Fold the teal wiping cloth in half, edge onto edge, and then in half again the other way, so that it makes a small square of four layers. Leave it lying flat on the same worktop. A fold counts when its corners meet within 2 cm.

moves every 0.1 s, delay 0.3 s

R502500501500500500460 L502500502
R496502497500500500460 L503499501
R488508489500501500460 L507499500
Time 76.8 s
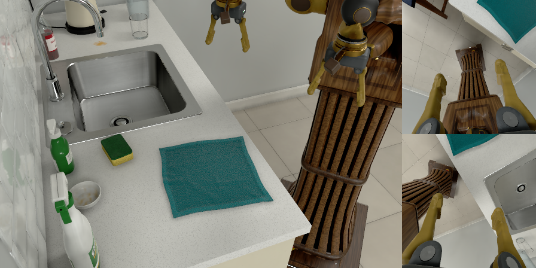C541 R522629497502600501409501542100e586531510 L584630434500600500409500542100e660567431

R477516478500501500460 L514499497
R467524467500502500473 L522499494
R460531459499503501500 L530500490
R456536454499504501500e447545453 L536500488
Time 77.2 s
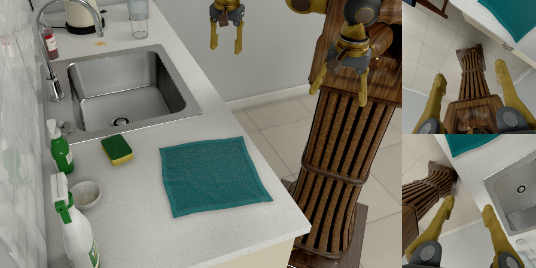C541 R520631495502600501409501542049e584532509 L585630434500600500409500542100e661567431

R454540452499504501500e447553453 L540499487
R453542452499505501500e448560456 L542499487
R454545453499505502500e450565461 L541499487
R456547455498505502500e452570465 L539499488
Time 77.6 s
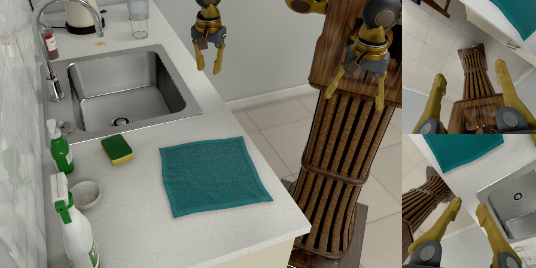C541 R504643479502600502411501546032e566543496 L596630429500600500409500542100e673565427

R460549459498504502500 L534499490
R464550463498504501500 L528499492
R470549469 L520499496
R475547475499503501500 L511499499
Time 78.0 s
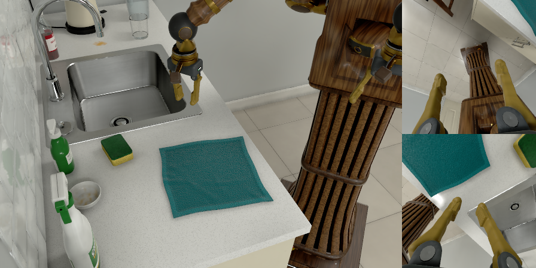C541 R489658463501600501414500551032e551561486 L609630424500600500409500542100e686565424

R482543483 L505499501
R489539489
R494532494
R497525498
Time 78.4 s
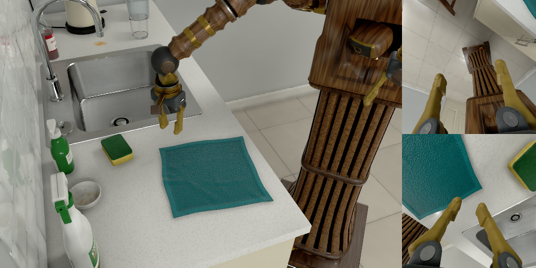C541 R479675453501600501416501554032e540580482 L614630423500600500409500542100e691566423

R500517500
hold
R501503502
hold
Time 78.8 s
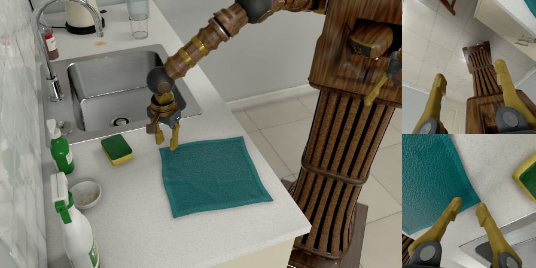C541 R477684451501600501416500554032e537588482 L614630422500600500409500542100e691566423

hold
hold
hold
R502498503
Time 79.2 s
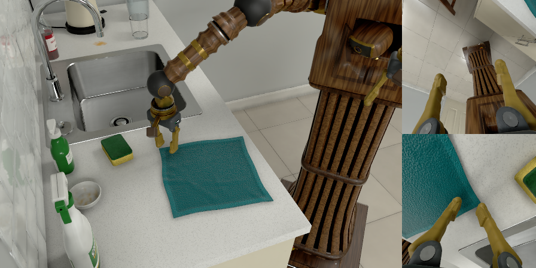C541 R477686451501600500416500554032e537589482 L614630422500600500409500542100e691566423

R502497504 L501499503
hold
hold
L501499503
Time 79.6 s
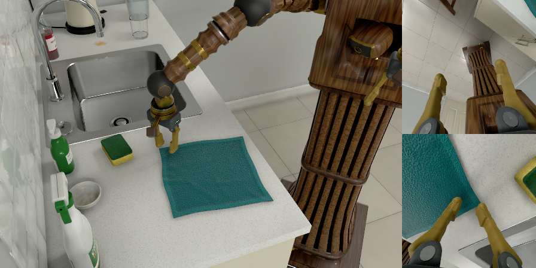C541 R477686451501600500416500554032e537589482 L614630423500600500409500542100e691566423

hold
hold
L501499502
R502499502
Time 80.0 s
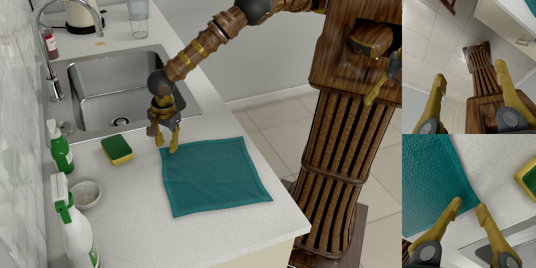C541 R477685451501600500416500554032e537589482 L614630423500600500409500542100e691566423

R502501501
R502503501
R502504502
R502505503
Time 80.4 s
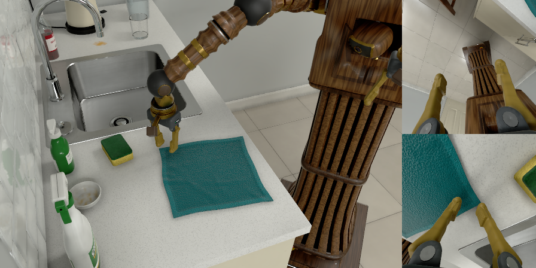C541 R477685451501600500416500554032e537589482 L614630423500600500409500542100e691566423

R502506503
R502506503
R502506503
R502506502
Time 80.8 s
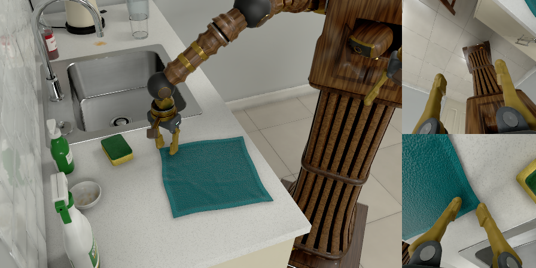C541 R477688451501600500416500554032e537591482 L614630423500600500409500542100e691566423

R502506502
R502506502
R502498503 L501500501
hold
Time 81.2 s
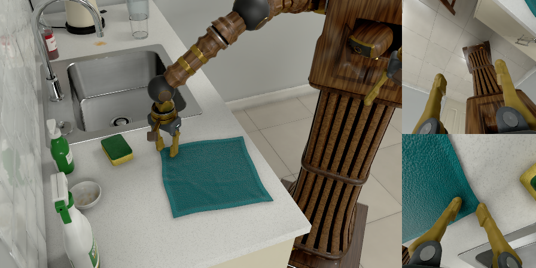C541 R477689451501600500416500554032e536592482 L614630423500600500409500542100e691566423

hold
hold
hold
hold
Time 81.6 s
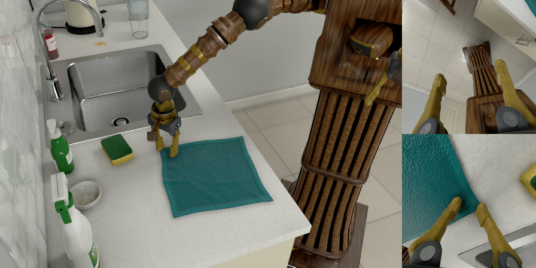C541 R477689451501600500416500554032e536592482 L614630423500600500409500542100e691566423

R502500502499500500490
R502500502499500500490
R502501502499500500490
R501501503500500500490
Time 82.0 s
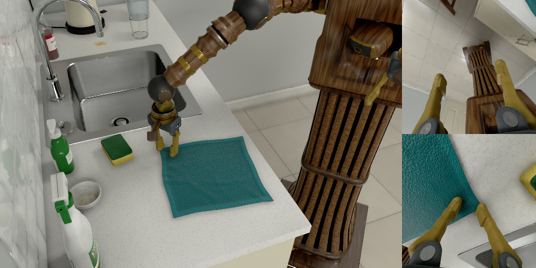C541 R477689451501600500416500554031e536592482 L615630423500600500409500542100e691566423

R502500503500501500490
R502500503500501501494
R502500503500500501494
R501501502
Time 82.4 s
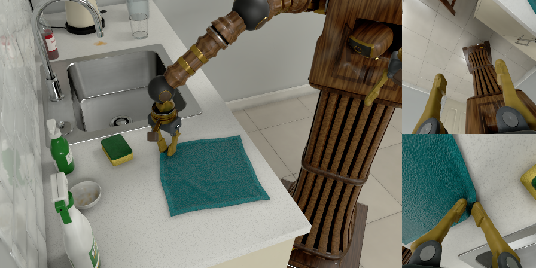C541 R477690450501600500416501554012e536592482 L615630423500600500409500542100e691566423

hold
hold
R502501503
hold
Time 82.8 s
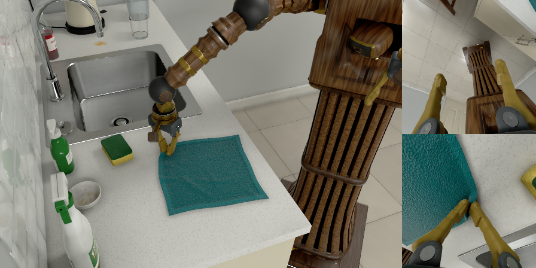C541 R477690450500600500416500554004e536592482 L615630423500600500409500542100e691566423

hold
hold
R502502503
hold
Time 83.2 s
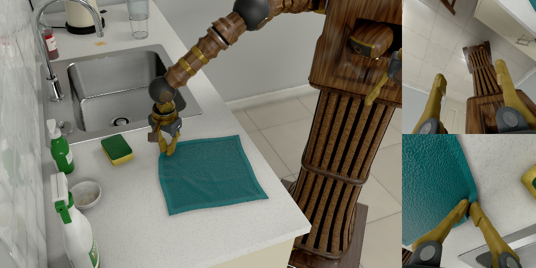C541 R477690450500600500416500554004e536592482 L615630423500600500409500542100e691566423

hold
R502501503
hold
hold
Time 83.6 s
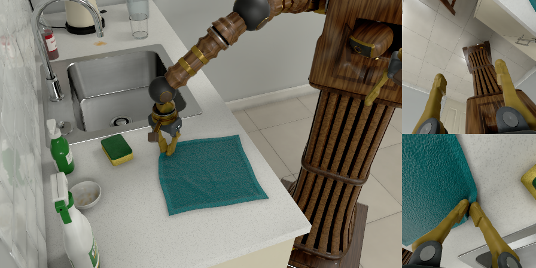C541 R477690450500600500416500554004e536592482 L615630423500600500409500542100e691566423

R502502503
hold
hold
hold
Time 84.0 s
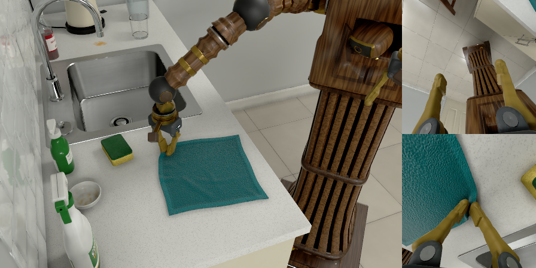C541 R477690450500600500416500554004e536592482 L615630423500600500409500542100e691566423

R502501503
hold
R502502503
hold
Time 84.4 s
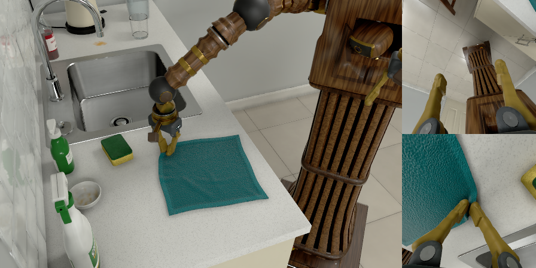C541 R477690450500600500416500554004e536592482 L615630423500600500409500542100e691566423

hold
hold
R502501503
hold
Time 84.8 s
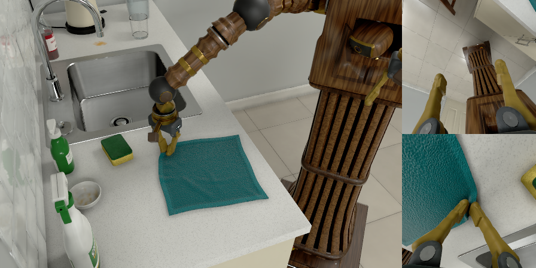C541 R477690450500600500416500554004e536592482 L615630423500600500409500542100e691566423

R502502503
hold
hold
R502501503
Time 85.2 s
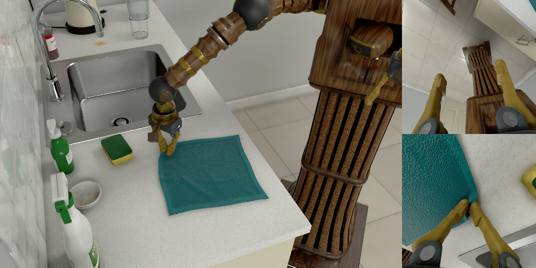C541 R477690450500600500416500554004e536592482 L615630423500600500409500542100e691566423

hold
R502502503
hold
hold
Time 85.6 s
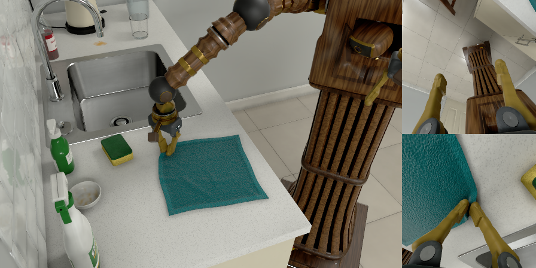C541 R477690450500600500416500554004e536592482 L615630423500600500409500542100e691566423

hold
R502501503
hold
hold
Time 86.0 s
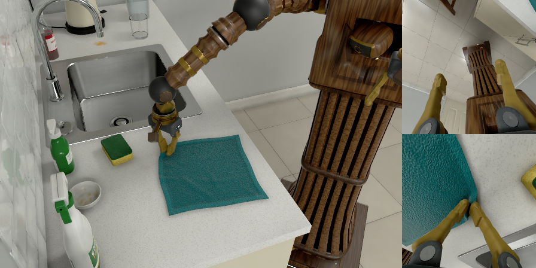C541 R477690450500600500416500554004e536592482 L615630423500600500409500542100e691566423

R502502503
hold
hold
hold
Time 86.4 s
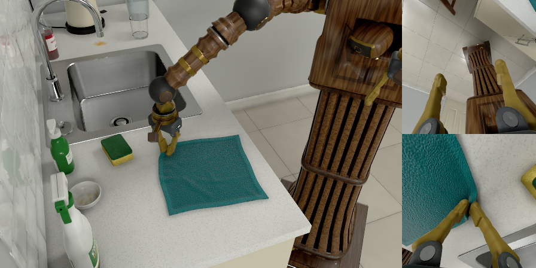C541 R477690450500600500416500554004e536592482 L615630423500600500409500542100e691566423

R502501503
hold
hold
hold
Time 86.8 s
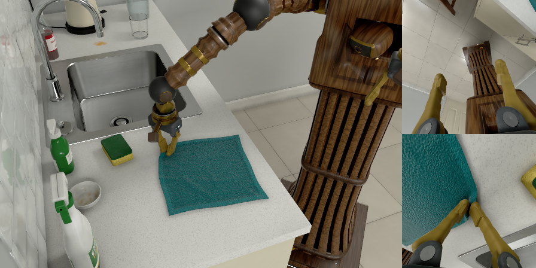C541 R477690450500600500416500554004e536592482 L615630423500600500409500542100e691566423

R507493500
R514487496499499500500
R526482490499493500500
R537480486500485500500
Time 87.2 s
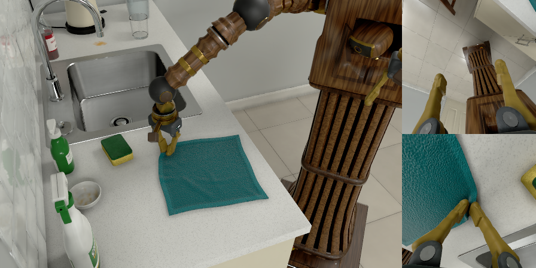C541 R478690450500600500416500554004e537592481 L615630423500600500409500542100e691566423

R543483485500476500500
R543487487500470500500
R541491490500468500500
R539494493500467500500
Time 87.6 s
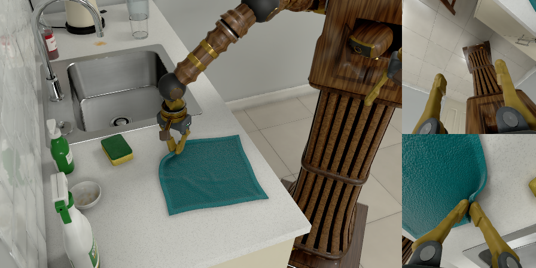C541 R488684446500600500409500541004e544583479 L615630423500600500409500542100e691566423

R538496495500466499500e513502492
R537497498500466499500e513502493
R536498501500466500500
R535499505500466500500
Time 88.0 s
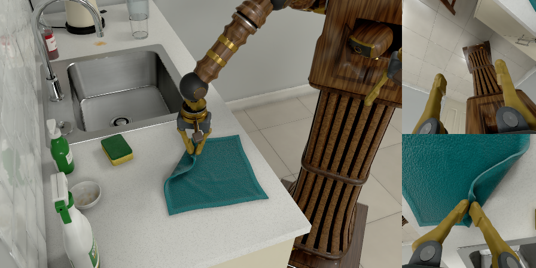C541 R501682442500600500400500504003e551576478 L615630423500600500409500542100e691566423

R535501510500466500500
R534503516500466499500
R529505525500467499500
R522507532500469500500
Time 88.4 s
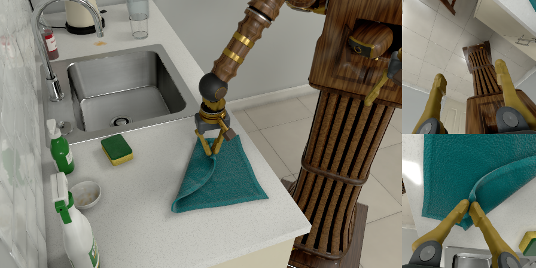C541 R511682442500600500405500469003e554571478 L615630423500600500409500542100e691566423

R512508534500474500500
R505508530500481500500
R501505521500489499500
hold
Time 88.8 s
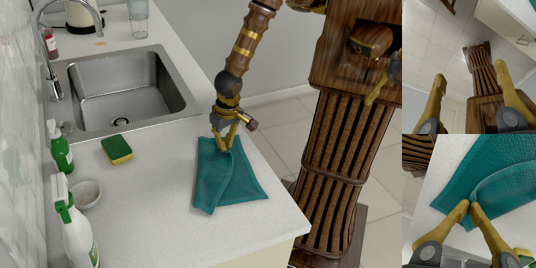C541 R520684450500600500423500436003e554565481 L615630423500600500409500542100e691566423

hold
hold
hold
R500500502
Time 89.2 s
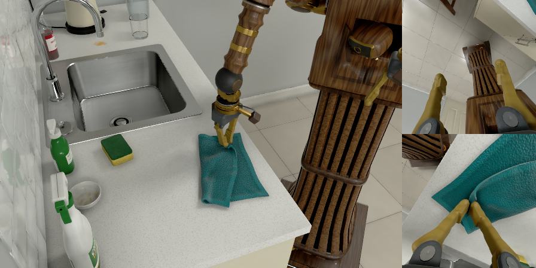C541 R521686456500600500432500426003e550563485 L615630423500600500409500542100e691566423

R500500502500500500527
hold
hold
hold
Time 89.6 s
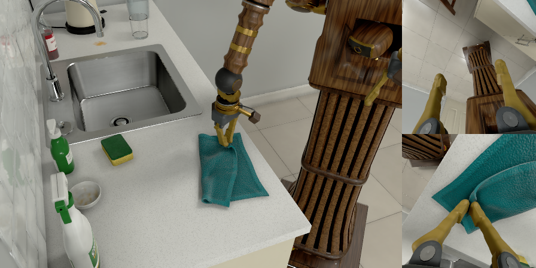C541 R521686456500600500432500426003e550563485 L615630423500600500409500542100e691566423

hold
hold
R501495499
R503487493500501501500
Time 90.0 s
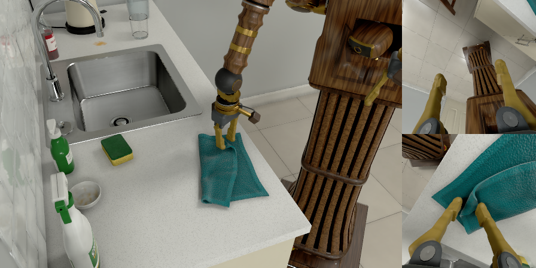C541 R521686456500600500432500426030e549564485 L615630423500600500409500542100e691566423

R505481484499508501500e519507484
R508481474500520500500
R510485468500530500500
R510491467500536500500
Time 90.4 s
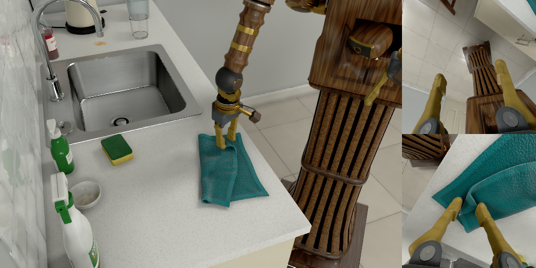C541 R521684454500600500432500427030e550563485 L614630423500600500409500542100e691566423

R510495468499538500500
R510497469499539500500
R510500470499536500500
R509503470500532500500
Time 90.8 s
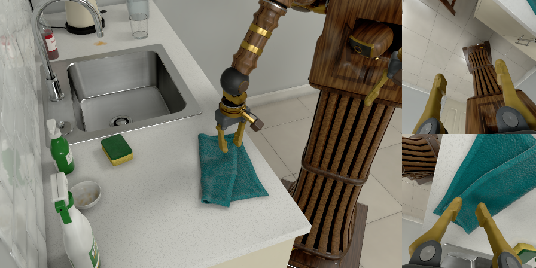C541 R524680444500600500411500454030e560563480 L615630423500600500409500542100e691566423

R508506474500524500500
R506508481499515500500
R505507489
R503505496
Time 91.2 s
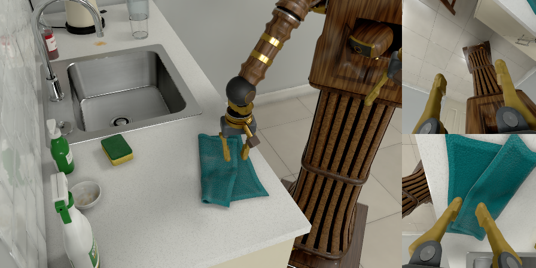C541 R527680432500600500400500496030e569571472 L615630423500600500409500542100e691566423

hold
R501500501
hold
hold
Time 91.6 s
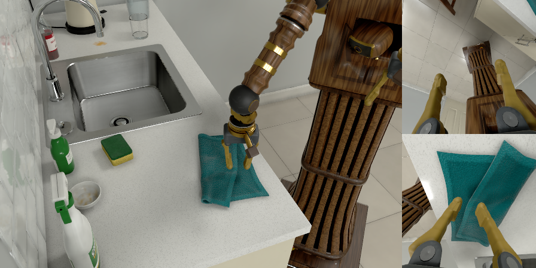C541 R528682428500600500400500502030e570574471 L615630423500600500409500542100e691566423

R498504501500506500500
R496510500500511500500
R496513500500512499500
R497513501500509499500
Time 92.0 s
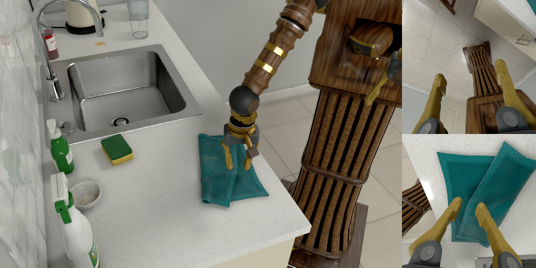C541 R528683428500600500400500503030e570575471 L615630423500600500409500542100e691566423

R499510502
R500507502
R501504502499501500500
hold
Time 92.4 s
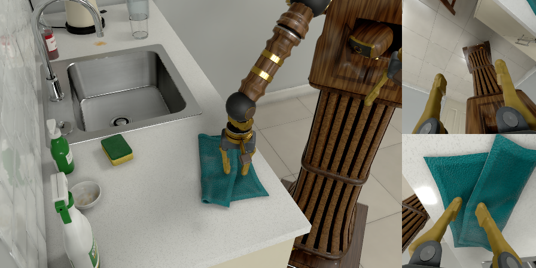C541 R526687428501600500401501515030e568579470 L615630423500600500409500542100e691566423

hold
hold
R501500502500500500470
hold
hold
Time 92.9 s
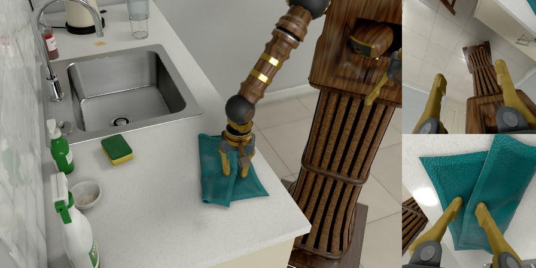C541 R526689428500600500401500515030e568580469 L615630423500600500409500542100e691566423

R501499502
hold
hold
hold
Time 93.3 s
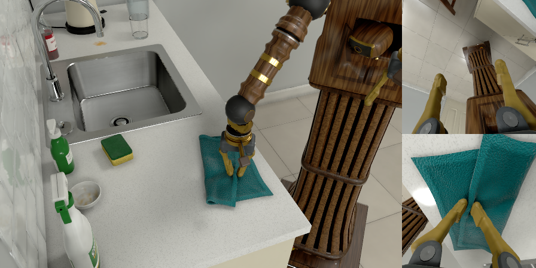C541 R526689428500600500401500515008e568580469 L615630423500600500409500542100e691566423

hold
R503492503e500514496
R506486506499497500500e502506498
R513481512500490500500e501494502
R521481518500482500500e499485506
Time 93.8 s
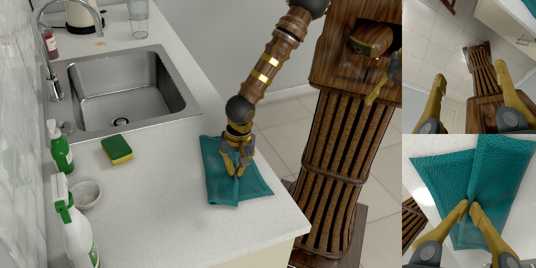C541 R526689428500600500401500515003e568580469 L615630423500600500409500542100e691566423

R527485522500475500500
R530492524500472500500
R529500523500474500500
R525506521500479500500
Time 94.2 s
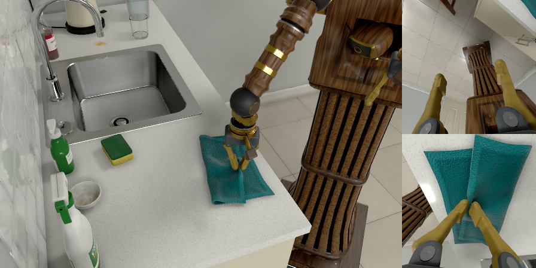C541 R531683431500600500400500502003e571571472 L615630423500600500409500542100e691566423

R518510516500487499500
R512511511
R507508506
R504504504500499500500
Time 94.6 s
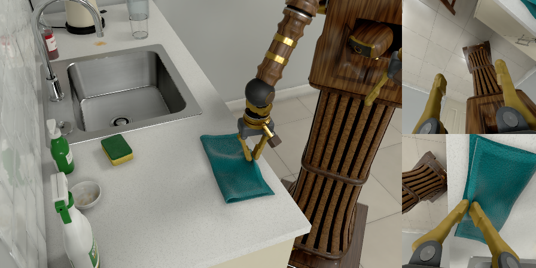C541 R539683437499600500403499476003e572566475 L615630423500600500409500542100e691566423

hold
R501500502
hold
hold
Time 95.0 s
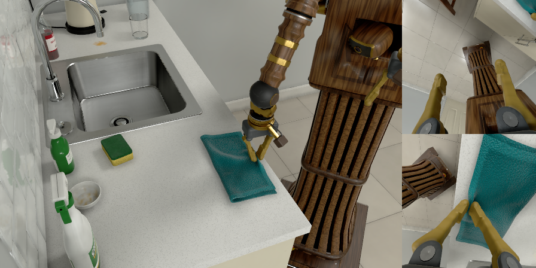C541 R542686440500600500404500471003e571566475 L615630423500600500409500542100e691566423

hold
hold
hold
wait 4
R500499502500500500513
